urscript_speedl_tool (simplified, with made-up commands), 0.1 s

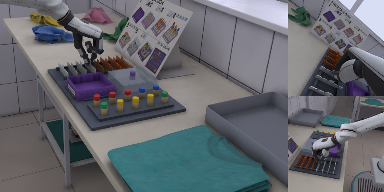R -188 539 1424, 7 100 4, 91 -8 40, 0, tips 21 58 176, 23 76 178, 9 62 99, -14 57 89, -30 57 80. Base. Camera 1460, 2 43 90, 100 -5 0

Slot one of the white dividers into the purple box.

speedl(in_tool([-0.037, 0.008, -0.139, 0.00, 0.00, 0.00]), a=5)
rq_move(255)
set_thumb([0.000, 0.000, 0.000])
set_index([0.000, 0.000, 0.000])
set_middle([0.000, 0.001, -0.014])
set_ring([0.001, 0.010, -0.020])
set_little([0.000, 0.000, 0.000])
set_base([0.000, 0.000, 0.00])
